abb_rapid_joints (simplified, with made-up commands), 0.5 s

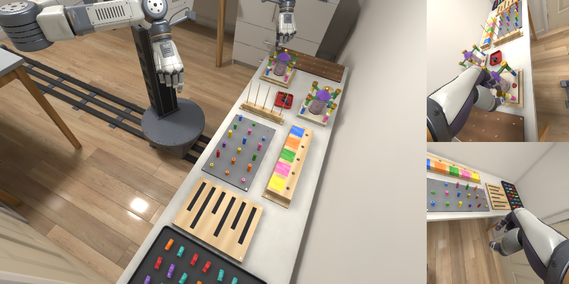R joints 97 54 -92 130 -122 91 -89, 485 -194 1010, 0 0 -100, 97 -26 0, 17, tips 15 24 125, 15 69 126, 6 43 74, -10 40 66, -22 39 60. L joints 102 96 -113 119 92 -45 -15, 429 384 917, 0 1 -100, -82 57 0, 7, tips 16 -32 124, 16 -62 125, 7 -45 63, -10 -43 56, -22 -42 51. Torso joints 676. Base. Camera 1014 -471 1517, -44 38 -81, 61 79 4
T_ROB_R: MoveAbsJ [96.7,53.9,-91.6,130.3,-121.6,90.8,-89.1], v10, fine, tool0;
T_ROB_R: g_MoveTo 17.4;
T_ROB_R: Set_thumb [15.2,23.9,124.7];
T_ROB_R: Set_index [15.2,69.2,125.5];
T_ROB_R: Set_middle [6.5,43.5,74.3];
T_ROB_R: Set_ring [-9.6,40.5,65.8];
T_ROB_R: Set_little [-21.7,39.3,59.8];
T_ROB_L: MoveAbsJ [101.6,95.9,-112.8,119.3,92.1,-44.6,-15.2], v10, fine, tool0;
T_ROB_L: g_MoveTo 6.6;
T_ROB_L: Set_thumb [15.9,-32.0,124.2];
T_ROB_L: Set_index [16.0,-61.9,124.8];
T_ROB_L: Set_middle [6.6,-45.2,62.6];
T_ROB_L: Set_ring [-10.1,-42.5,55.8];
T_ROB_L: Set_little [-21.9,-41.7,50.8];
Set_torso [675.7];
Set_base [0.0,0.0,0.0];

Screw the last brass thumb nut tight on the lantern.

T_ROB_R: MoveAbsJ [96.9,53.9,-91.7,130.2,-121.4,90.8,-89.1], v10, fine, tool0;
T_ROB_R: g_MoveTo 17.7;
T_ROB_R: Set_thumb [15.3,24.0,124.8];
T_ROB_R: Set_index [15.1,68.9,125.5];
T_ROB_R: Set_middle [6.3,43.2,73.9];
T_ROB_R: Set_ring [-9.6,40.6,65.8];
T_ROB_R: Set_little [-21.5,39.1,59.1];
T_ROB_L: MoveAbsJ [100.6,82.0,-112.6,99.0,127.1,-68.8,-82.1], v200, fine, tool0;
T_ROB_L: g_MoveTo 0.0;
T_ROB_L: Set_thumb [15.8,-48.0,118.8];
T_ROB_L: Set_index [17.8,-46.6,119.6];
T_ROB_L: Set_middle [6.6,-45.0,62.8];
T_ROB_L: Set_ring [-10.2,-42.5,55.8];
T_ROB_L: Set_little [-21.4,-41.8,51.1];
Set_torso [674.8];
Set_base [0.1,0.1,0.0];
